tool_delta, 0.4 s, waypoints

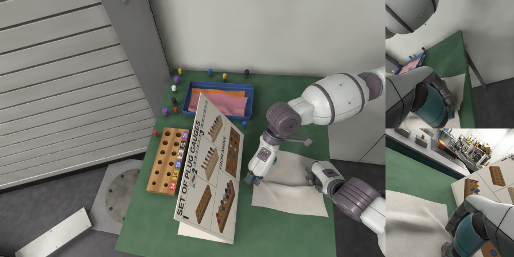R 117 923 358, -5 100 3, -66 0 -76, 26, tips 21 32 154, 30 80 155, 6 78 155. L 311 926 310, -5 100 -1, 17 0 -98, 0, tips 23 -52 149, 30 -70 152, 6 -72 152. Base. Camera 945, -12 84 53, 99 14 0

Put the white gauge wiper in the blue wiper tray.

R500501503499500500474t502522494i500485496m500494498 L499501503500500500500t499502501i500503500m500501500 B500500500
